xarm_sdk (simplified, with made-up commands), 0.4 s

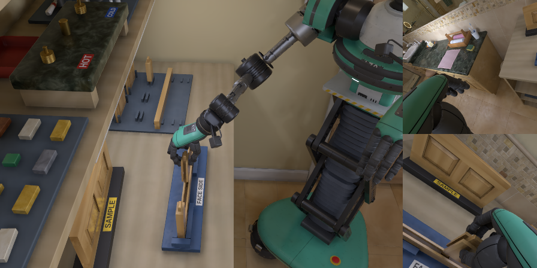R 595 -263 1022, 1 -1 -100, 66 -75 1, 15, tips 16 33 124, 23 63 124, 4 63 123, -10 40 66, -22 39 60. L 480 184 1291, 0 0 -100, -100 0 0, 96, tips 15 12 123, 21 -106 124, 4 -106 125, -13 -107 122, -28 -104 102. Base. Camera 1088 294 1836, -51 -51 -69, -70 71 0
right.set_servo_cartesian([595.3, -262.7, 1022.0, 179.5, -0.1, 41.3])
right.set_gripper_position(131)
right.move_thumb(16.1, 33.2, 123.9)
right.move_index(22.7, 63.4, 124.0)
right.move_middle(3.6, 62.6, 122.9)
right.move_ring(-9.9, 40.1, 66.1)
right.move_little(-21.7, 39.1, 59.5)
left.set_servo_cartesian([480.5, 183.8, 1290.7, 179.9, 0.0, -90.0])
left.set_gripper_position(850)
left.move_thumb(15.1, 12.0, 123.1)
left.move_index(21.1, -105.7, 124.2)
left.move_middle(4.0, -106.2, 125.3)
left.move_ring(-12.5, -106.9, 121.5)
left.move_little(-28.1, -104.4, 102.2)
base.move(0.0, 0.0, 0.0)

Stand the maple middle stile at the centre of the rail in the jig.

right.set_servo_cartesian([593.3, -262.4, 1010.9, 180.3, -1.5, 43.8])
right.set_gripper_position(0)
right.move_thumb(17.4, 50.6, 117.9)
right.move_index(22.0, 55.6, 121.4)
right.move_middle(4.1, 55.3, 119.7)
right.move_ring(-10.0, 40.1, 66.2)
right.move_little(-21.1, 39.1, 60.2)
left.set_servo_cartesian([480.3, 183.6, 1290.8, 180.0, 0.0, -90.0])
base.move(0.0, 0.1, 0.0)
